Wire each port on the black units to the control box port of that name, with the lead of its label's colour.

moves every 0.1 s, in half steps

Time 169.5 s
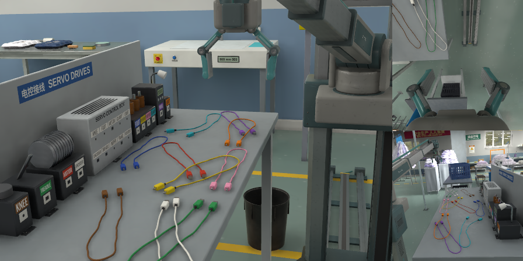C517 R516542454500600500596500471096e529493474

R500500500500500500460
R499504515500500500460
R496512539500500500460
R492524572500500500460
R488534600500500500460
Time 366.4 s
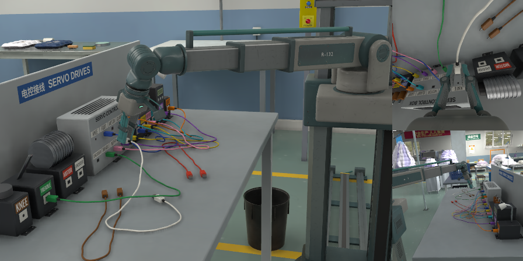C517 R447603569469593521445500417014e487551568

R453546570501454502500
R449564563501456502500
R449578550501466502500
R455584536500478500500
R464576520
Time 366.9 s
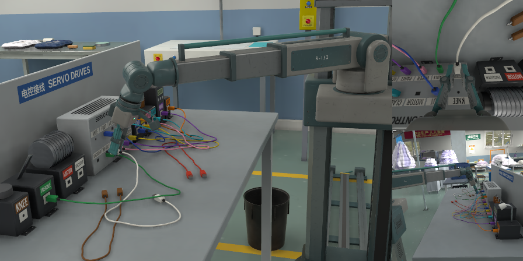C517 R438615581464593512469500405014e481562583

R472562511
R485540505500498500500
R492520502
hold
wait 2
R498500501
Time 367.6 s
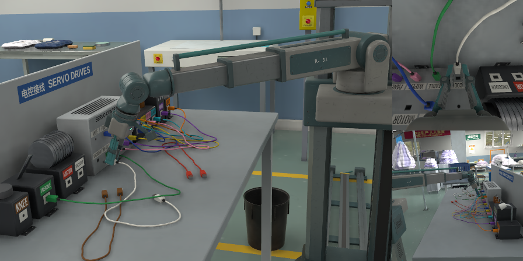C517 R434623582464593511471500404014e478569585

R492498502
R489498504
R485498505
R485498505
R485498505
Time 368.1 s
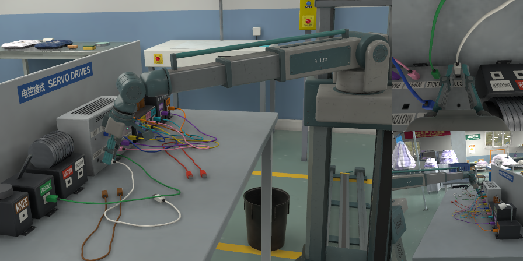C517 R432623583464593511471500404014e476569585

R485498505
R487498504
R487500504
R485500505
R485500505
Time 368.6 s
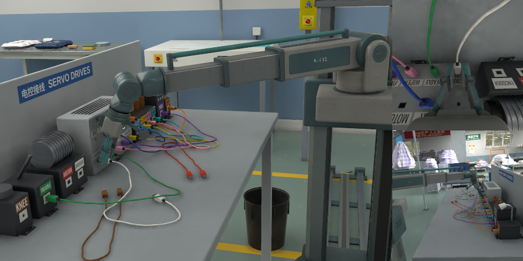C517 R429623584464593511471500404014e473569586

R485500505
R483500506
R481500506501500502500
R478500505
R478502505501500504500
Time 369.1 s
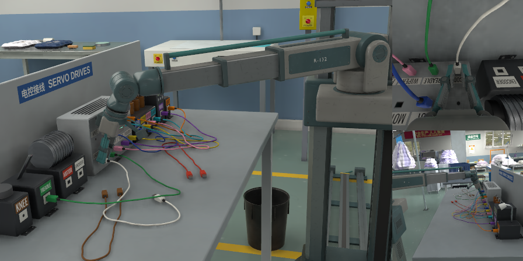C517 R427623584465593511471500404014e471568586

hold
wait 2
R494500502
R500500500501500502500
R502500499
hold
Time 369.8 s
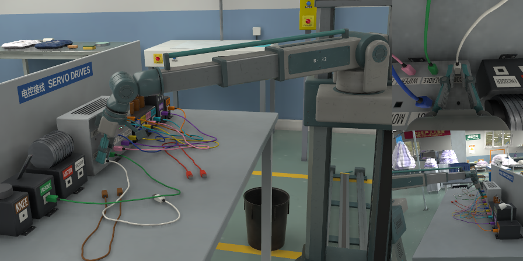C517 R427623584464593511471500404014e471568586

hold
R502500499500500500512
hold
hold
hold
R500500500
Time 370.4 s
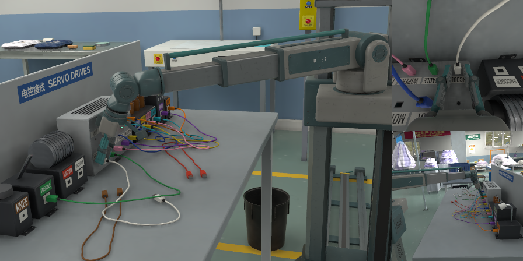C517 R427623584464593511471500404026e471569586

hold
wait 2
R506476498
R515448495500502500500
R524422484500512500500
R531414473500526500500
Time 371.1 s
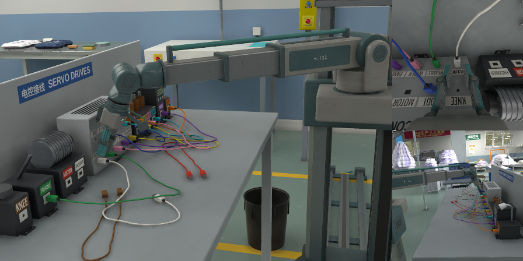C517 R429616583464593511470500405026e473563585

R533428460500538500500
R532450450500544500500
R530474442500548500500
R526490437500550500500
R523506434502550499500
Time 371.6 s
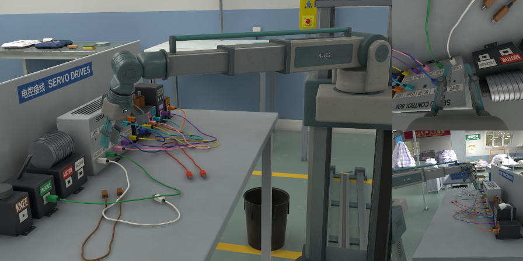C517 R436606572470593522441500419026e476554572

R521514434502550499500
R519520435500550500500
R519522435500550500500
R519524435500550500500
R519526435500550500500
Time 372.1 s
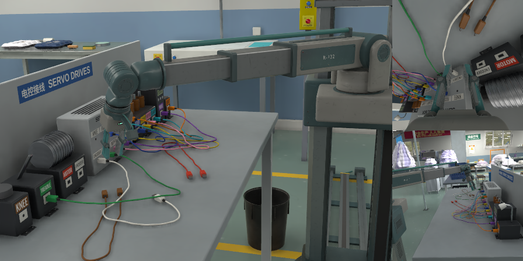C517 R439610559479593531417500444026e473558555

R518528438500550500500
R516528440500550500500
R516532440500546500500
R516538444500540500500
R513544456500528500500
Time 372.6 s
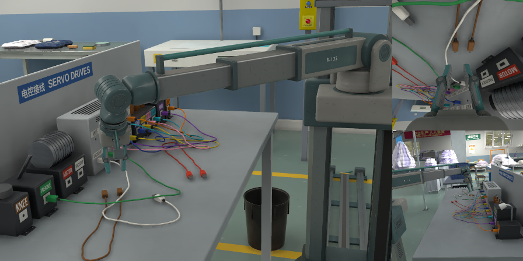C517 R442616548489593536404500471026e470563541

R509546470499518498500
R503536484
hold
R499508498500502500500
hold
R500500500
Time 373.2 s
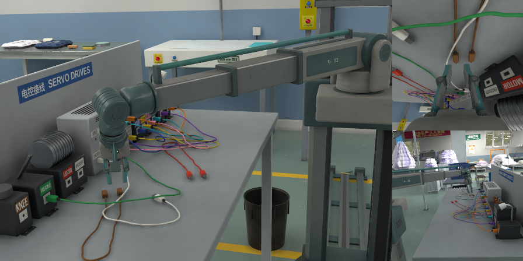C517 R443622544493593537402501479026e468569537

hold
R499502504
R498506513
R496512520
R495518525498502501500
R496522520
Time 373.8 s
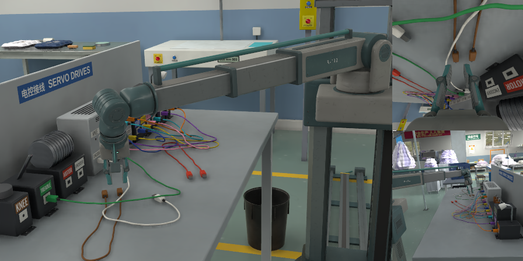C517 R443624547493593537402500480026e468570539

R499526515
R500530506
R500532500
R501528491
R503518482
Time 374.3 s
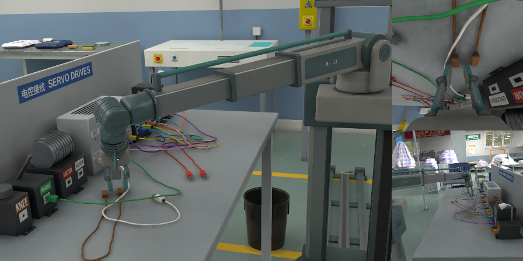C517 R443629549493593536402500480026e468575541

R505510475
R506504473
R505502477
hold
hold
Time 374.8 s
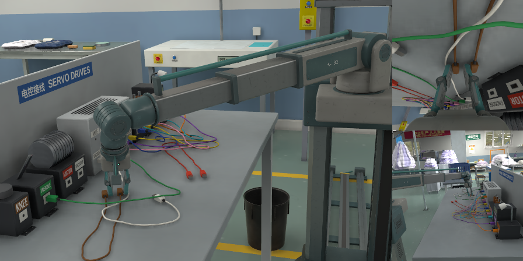C517 R444631544493593537402500480026e469576537

hold
hold
R499500498500500500474
hold
hold
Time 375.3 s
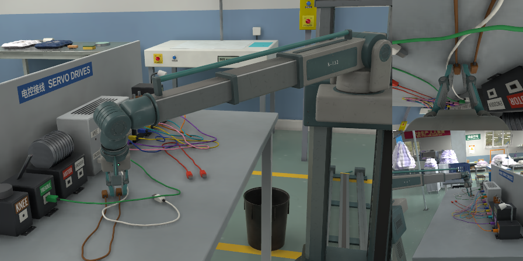C517 R444631543493593537402500480015e469576536

hold
hold
hold
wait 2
R500480500
R499458496500498500500
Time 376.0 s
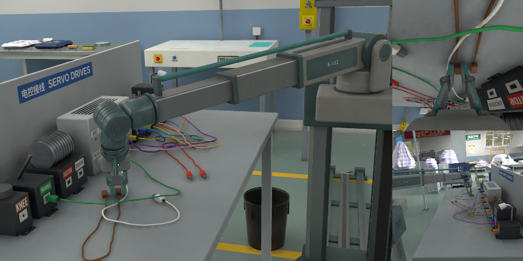C517 R443630544493593537402500480014e469576536

R489434480500490500500
R479426461500478500500
R471438442500466500500
R465456431500458500500
R462476428500454500500
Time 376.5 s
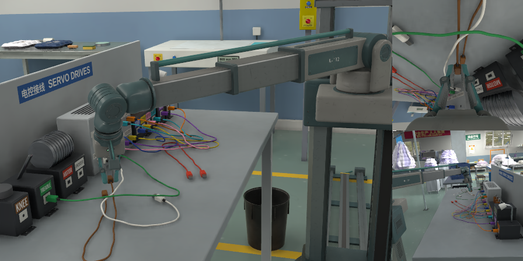C517 R440619537488593535405500468014e467565530

R460486427500452500500
R460492427500450500500
R461496426501450502500
R461498426501450502500
R461498426500452500500
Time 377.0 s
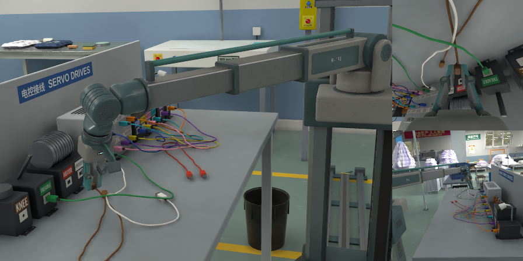C517 R432616521476593529423500436014e465563520

R460498427500452500500
R461498426498450501500
R461498426498450501500
R461500426498450501500
R455502424500452500500
